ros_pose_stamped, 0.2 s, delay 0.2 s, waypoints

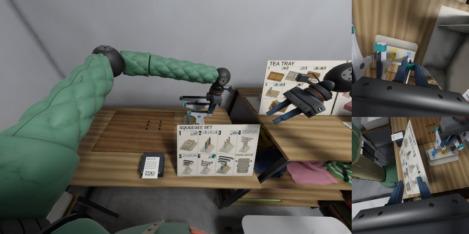R 532 -350 375, -5 62 -79, 100 9 0, 36. L 715 -147 241, 0 4 -100, -100 -8 0, 22. Base. Camera 145 3 697, 73 8 -68, 11 -99 -1
right_pose: {position: {x: 0.5318, y: -0.3498, z: 0.3746}, orientation: {x: -0.639, y: -0.696, z: -0.221, w: 0.241}}
right_gripper: {position: 0.0357}
left_pose: {position: {x: 0.7153, y: -0.1471, z: 0.2410}, orientation: {x: -0.736, y: 0.677, z: 0.012, w: 0.014}}
left_gripper: {position: 0.0223}
base: {forward: 0.0000, left: 0.0000, turn_left: 0.000}

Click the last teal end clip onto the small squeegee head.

right_pose: {position: {x: 0.5321, y: -0.3498, z: 0.3745}, orientation: {x: -0.636, y: -0.700, z: -0.216, w: 0.241}}
left_pose: {position: {x: 0.7167, y: -0.1498, z: 0.2313}, orientation: {x: -0.741, y: 0.671, z: 0.015, w: 0.013}}
left_gripper: {position: 0.0003}
base: {forward: 0.0000, left: 0.0000, turn_left: -0.001}
